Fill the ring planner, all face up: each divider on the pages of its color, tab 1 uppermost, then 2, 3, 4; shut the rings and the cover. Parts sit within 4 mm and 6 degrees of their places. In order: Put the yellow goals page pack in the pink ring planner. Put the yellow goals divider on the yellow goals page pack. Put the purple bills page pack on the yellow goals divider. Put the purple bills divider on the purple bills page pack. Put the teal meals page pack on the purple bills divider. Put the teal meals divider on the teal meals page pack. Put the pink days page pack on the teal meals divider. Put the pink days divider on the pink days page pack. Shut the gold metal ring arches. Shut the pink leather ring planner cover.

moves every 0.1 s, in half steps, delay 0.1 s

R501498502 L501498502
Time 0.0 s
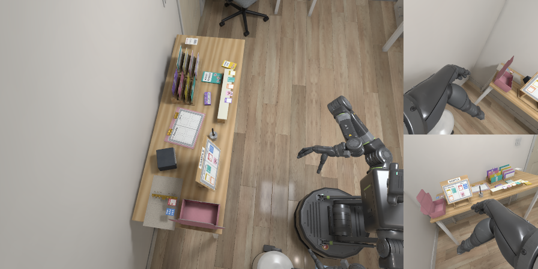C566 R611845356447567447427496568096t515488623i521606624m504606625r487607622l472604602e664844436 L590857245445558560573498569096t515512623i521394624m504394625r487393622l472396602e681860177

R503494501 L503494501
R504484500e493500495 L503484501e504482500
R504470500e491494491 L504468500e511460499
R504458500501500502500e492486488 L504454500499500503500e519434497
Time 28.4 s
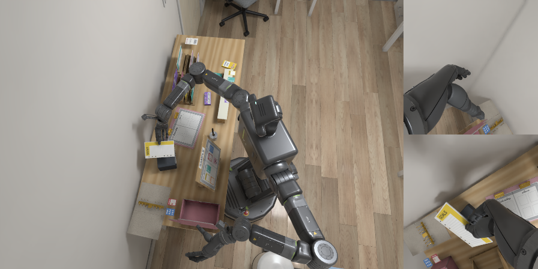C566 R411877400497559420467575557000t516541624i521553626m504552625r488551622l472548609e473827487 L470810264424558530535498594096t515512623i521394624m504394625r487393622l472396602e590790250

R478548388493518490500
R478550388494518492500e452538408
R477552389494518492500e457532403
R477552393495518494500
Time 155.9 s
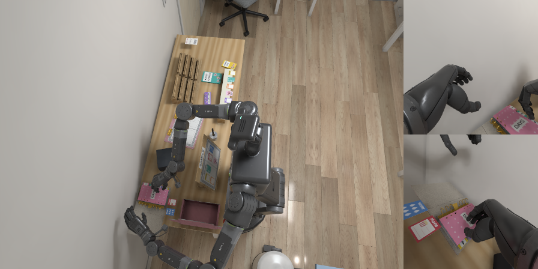C566 R412907340488596476407481469016t515532624i521563626m504562625r488563621l472565609e457828427 L389874305470566569566567465060t515491624i521416625m504416625r488415622l472413609e486837234

R509518496510468515500 L503538534478534511500
R507518496509474513500 L504534531478532511500
R505516497505478511500 L503532530478534509500
R505510497 L505530529478534509500
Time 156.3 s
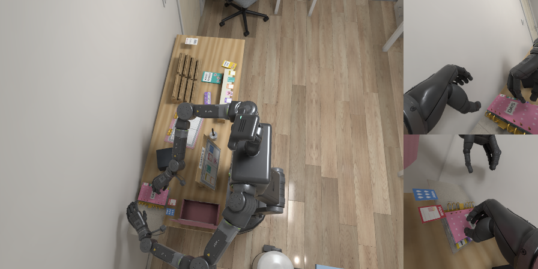C566 R413910339482596479418474448016t515532624i521563626m504562625r488563621l472565609e458832429 L390883311480574565550564442060t515491624i521416625m504416625r488415622l472413609e478839240

R503502501501496502500 L505528529478534509500
L504528527478534509500
L506530526478534509500
L506536526477534507500
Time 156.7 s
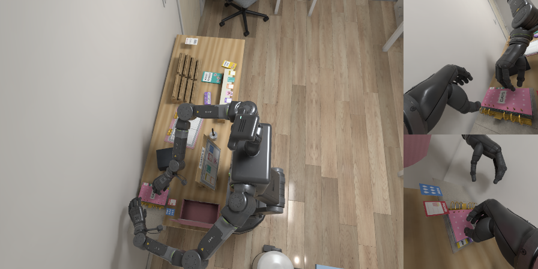C566 R413912339481596480422473443016t515532624i521563626m504562625r488563621l472565609e459833429 L391889316490582556531556423060t515491624i521416625m504416625r488415622l472413609e469838247

L508544525477534507500
L506554522478532506500
L507566519483528506500
L505566515488520503500
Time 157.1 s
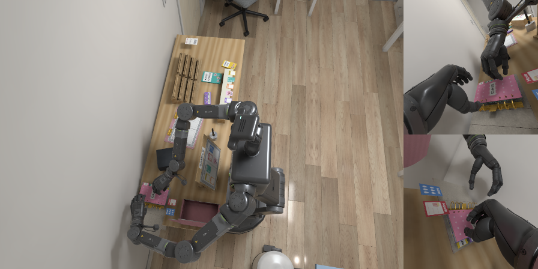C566 R413912339481596480422473444016t515532624i521563626m504562625r488563621l472565609e458833429 L392899319498589545509545411060t515491624i521416625m504416625r488415622l472413609e461839257

L506556508492510502500
R503498501 L504532505
hold
hold
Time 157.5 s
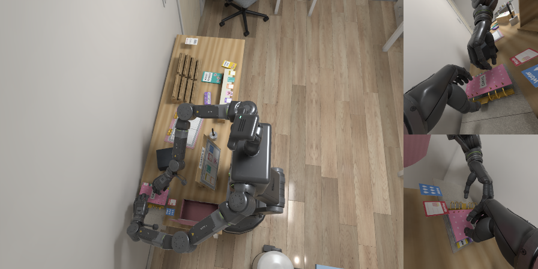C566 R413912339481596480422473444016t515532624i521563626m504562625r488563621l472565609e458833429 L393910321500592539500539408060t515491624i521416625m504416625r488415622l472413609e457844265

hold
hold
L501498502
R503506501 L502506499
R505522502499500503500 L504518498500502500500
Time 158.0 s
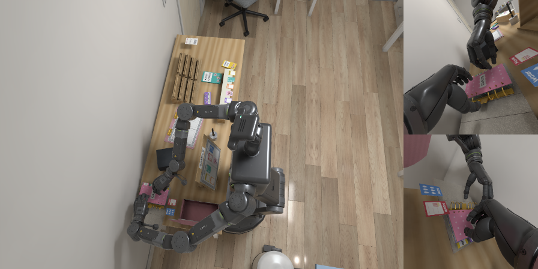C566 R413912339481596480422473444016t515532624i521563626m504562625r488563621l472565609e458833429 L392910321500592539500539408060t515491624i521416625m504416625r488415622l472413609e457844265

R505530502 L504528500
R504528503 L504532503
R501520502 L503528505
R503520501 L504518509
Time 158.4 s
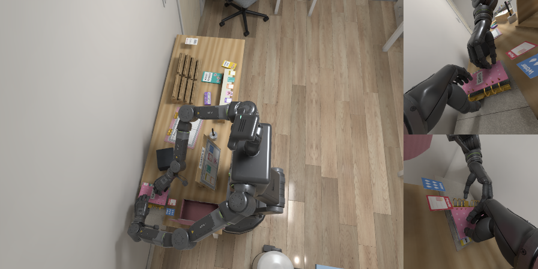C566 R413917339480596479422472444015t515532624i521563626m504562625r488563621l472565609e460838429 L393915321501592539500539408060t515491624i521416625m504416625r488415622l472413609e456847269

R504522500 L504510513
Rt500493502 L504502518
R503516501t500490503 L505498520
Rt499487504 L503494516
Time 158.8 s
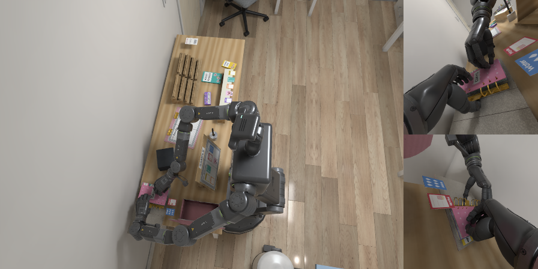C566 R413918339480596479422471444007t516540621i521563626m504562625r488563621l472565609e460839428 L393918323500592539500539408060t515491624i521416625m504416625r488415622l472413609e456849272

Rt499485504 L503492512
Rt499483504 L503492512
Rt499482504 L503490512t501496500
Rt499481504 L503490514t501494500
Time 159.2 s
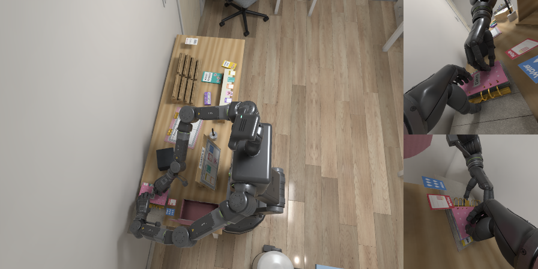C566 R413918338480596479422471444009t516539622i521563626m504562625r488563621l472565609e460839428 L394918325500592539500539408064t514495624i521416625m504416625r488415622l472413609e456848271

Rt499480504 L503490514t502492500
Rt499479504 L503490516t502491501
Rt499478504 L504490513t502491501
Rt499477504 L503492512t501492500
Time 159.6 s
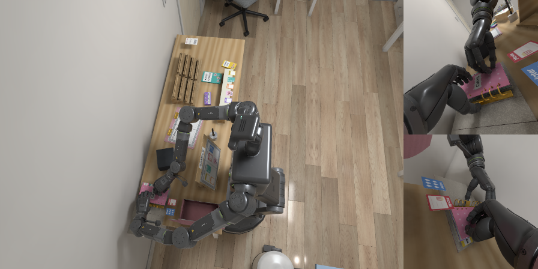C566 R413917338480596479422471444010t516537622i521563626m504562625r488563621l472565609e460839428 L394916327500592539500539408062t515493624i521416625m504416625r488415622l472413609e457848270

Rt498476504
Rt498475504 L503496505t501494500
Rt498474504
Rt498474504
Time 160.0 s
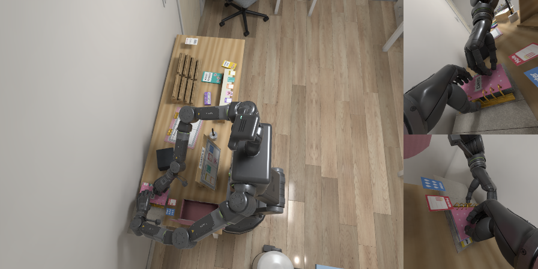C566 R412917338480596479422471444012t516536623i521563626m504562625r488563621l472565609e460839428 L394916328500592539500539408060t515491624i521416625m504416625r488415622l472413609e457847270

Rt498473503
R510516506t498473503 L501494502
R508496507t498472503e496486500 L497484486
R509470513t498469502i500503499m500503500r500503500l500503500 L494474461501498502500t501497500i500503500m500503500r500503500l500503500
R506446535t498466499i500508499m500509500r500508500l500508500 L492474430504488503500t500497500i500502500m500501500r500506500l500506500
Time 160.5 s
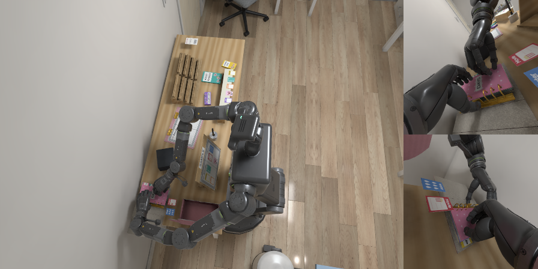C566 R413916338480596479422471444018t516530625i521563626m504562625r488563621l472565609e460838428 L394915327501592539499539408058t515489625i521416625m504416625r488415622l472413609e457847269

R505430560i500514500m500514500r500512501l500513500 L496482411505478502500t500486498i500510499m500506499r500504500l500503500
R506430584t501503498i500514500m500514500r500512501l501511500e509434578 L502492399507470501500t499500500i500502500m500502500
R508438598t501513499r500509500l501508500e519436584 L505498397508466503500t500494499i500504500m500503500
R505442606t501514500i500504500l500505500e528436589 L504502395508464503500t500507500i500497500m500499500
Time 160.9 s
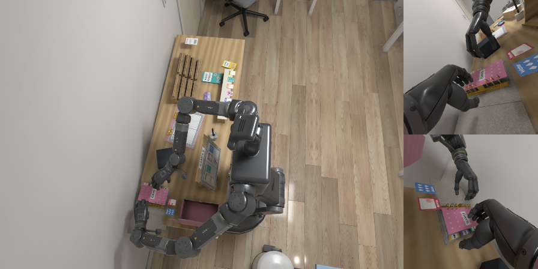C566 R413905348480596479422472444061t514500624i521575625m504576625r488575622l472577609e460827439 L393912312495591542510542410043t515480624i521423625m504420625r488420622l472418609e462845258

R505446606m500501500e536440587 L503502398508464503500i500498500m500499500
R505444606t500504500 L503502398508464503500
R505444606 L504502400508464503500
R505444605 L504514413508468503500
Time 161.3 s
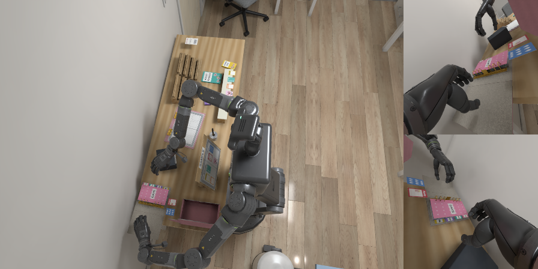C566 R414894369480596479422472444051t515513624i521580625m504580625r488580621l472582609e467815457 L393912291482588544531547417051t515486624i521420625m504420625r488420622l472417609e473845247

R505450600 L503524429505474502500
R504456585 L503534452503482501500
R505466564 L502534472503490501500
R502480537 L502524490
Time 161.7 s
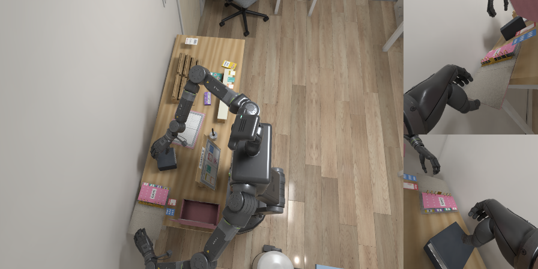C566 R414885388480596479422471444050t515514624i521580625m504580625r488580621l472582609e477805470 L393916276473586543545551426052t515486624i521420625m504419625r488420622l472417609e479848244

L501508497500498500500
hold
hold
L504498503
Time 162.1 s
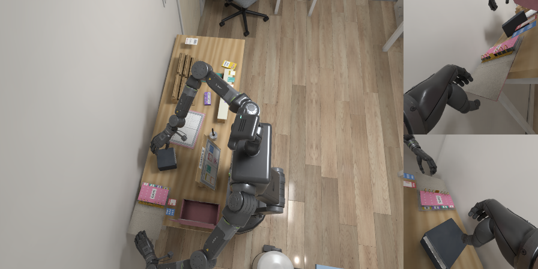C566 R414882392480596479422472444050t515514624i521580625m504580625r488580621l472582609e480802472 L393920274472586543546552428052t515486624i521420625m504419625r488420622l472417609e478850246

hold
hold
L504496505
hold
hold
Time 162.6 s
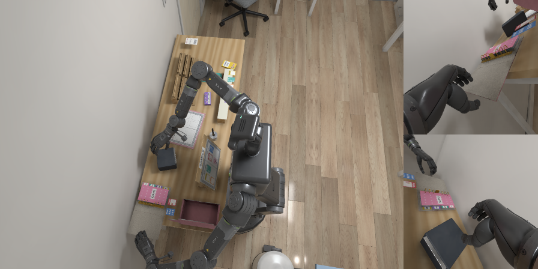C566 R414882392480596479422472444050t515514624i521580625m504580625r488580621l472582609e480802472 L393920275472586543546551428052t515486624i521420625m504419625r488420622l472417609e478850245

hold
L502514504
L504528507
L504526518
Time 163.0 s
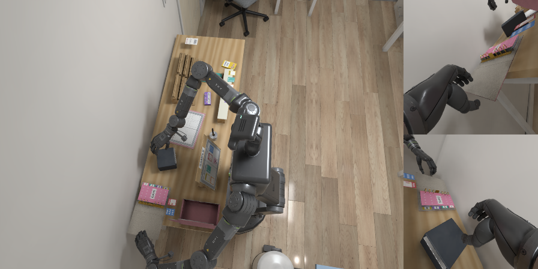C566 R415882392480596479422472444050t515514624i521580625m504580625r488580621l472582609e480802472 L393921275472586543546551428052t515486624i521420625m504419625r488420622l472417609e478851246

L505508524
L505488524498502501500
L506474517498504501500
L505466511497510499500
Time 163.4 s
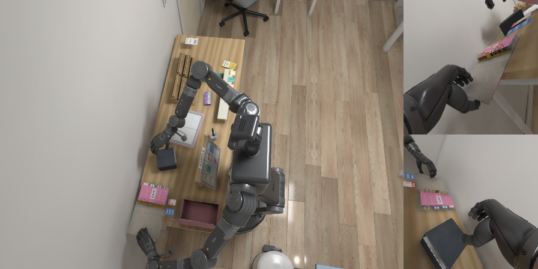C566 R414882392480596479422472444050t515514624i521580625m504580625r488580621l472582609e480802472 L394923279473586543546551427052t515487624i521420625m504419625r488420622l472417609e478852247

L503462512496514497500
L503462512495518498500
L503462514495522498500i500503500m500502500r500503500l500503500
L506460517494526496500i500508500m500508500r500508500l500509500
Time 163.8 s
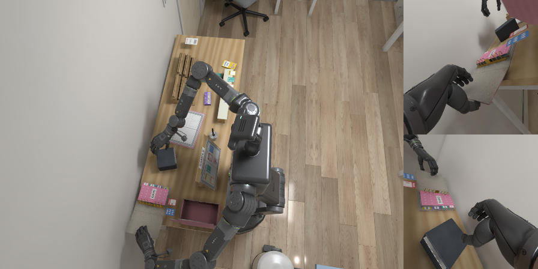C566 R414882392480596479422472444050t515514624i521580625m504580625r488580621l472582609e480802472 L395916281478587543539549422053t515488624i521420625m504419625r488420622l472417609e478848244

L506456522491528495500i500512500m500512500r500512500l500512500
L508456525489530496500t500498500i500504500m500504500r500504500l500504500
L509456527490530498500t501488500i500501500m500497500
L511456530490532498500t502474496i500505498m500499499r500498500
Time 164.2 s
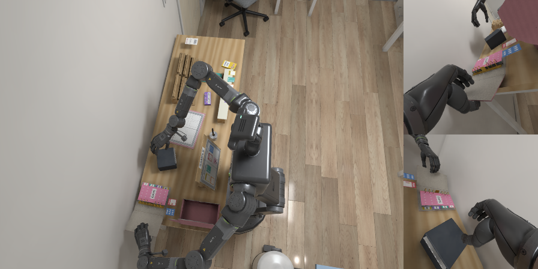C566 R414882392480596479422472444050t515514624i521580625m504580625r488580621l472582609e480802472 L396909285488590541524543413043t515487624i521429625m504428625r488429622l472427609e473843245

L511458530490532498500t503463490i499514496m500505498
L510460533490534498500t503468488i499515495m500507497
L510464535488532499500t502475489i500517495m500512497r500502500l500502500
L511466537488534499500t501489496i500512497m500510499r500507500l500507500
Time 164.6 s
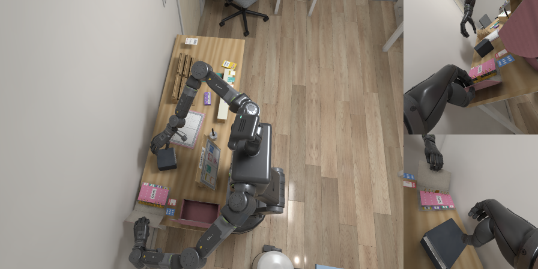C566 R414882392480596479422472444050t515514624i521580625m504580625r488580621l472582609e480802472 L398902290498593537505537407003t517453617i520439622m504432622r488427622l472425609e468838248

L514468538489532501500t500498500i500510498m500506500r500510500l500510500
L514470547487530502500t499500501i499508499m500503501r500510500l500510500
L514472556483524502500t498503502i500505499m500501501r500508500l500508500
L514474569479516503500t498505503i500502500
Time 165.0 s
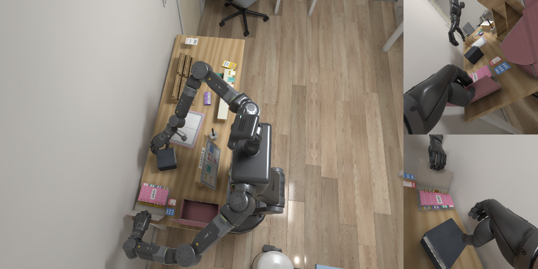C566 R414882392480596479422472444050t515514624i521580625m504580625r488580621l472582609e480802472 L400896298504596529485529405001t517456619i520441624m504439623r488438622l472436609e463834251

L515476575478508504500t499506503i500500501m500500501r500503500l500503500
L516480574476504505500t499506502i500499501r500502500l501502500
L516486570474502506500t499509502i500493501m500496501r500491500l500492500
L517492565472500507500t499512502i500491501m500494501l500492500
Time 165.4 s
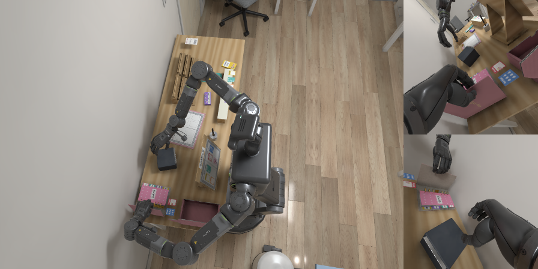C566 R415882392480596479422472444050t515514624i521580625m504580625r488580621l472582609e480802472 L402893311503599513478513403008t516463622i521441624m504438624r488442622l472440609e460829252

L517496565472500507500t499512502l500492500
L511498546482500504500t500509501
Lt500506501l500498500
Lt500501500
